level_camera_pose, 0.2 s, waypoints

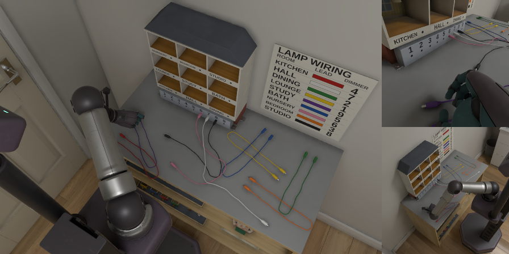R -324 1298 866, 11 87 49, 98 0 -21, 10, tips 17 29 106, 18 64 108, 7 44 74, -10 40 66, -21 39 60. Base. Camera 1327, -4 85 52, 100 5 0
R419825467511587549598500479010t500500500i500500500m500500500r500500500l500500500 B500500500

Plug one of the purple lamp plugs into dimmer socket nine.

R419825467510587549598500479010m500499499
